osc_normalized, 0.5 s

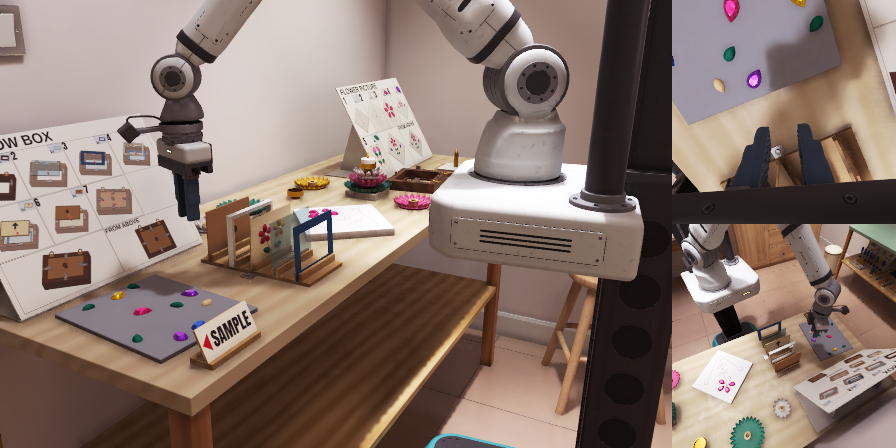R 567 248 900, -1 0 -100, 87 -49 0, 23. Base. Camera -43 1089 1200, 36 -88 -31, -93 -37 0

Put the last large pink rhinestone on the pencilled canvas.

[0.079, 0.667, -0.209, -0.015, 0.002, -0.225, 0.58, 0.000, 0.000, 0.000]
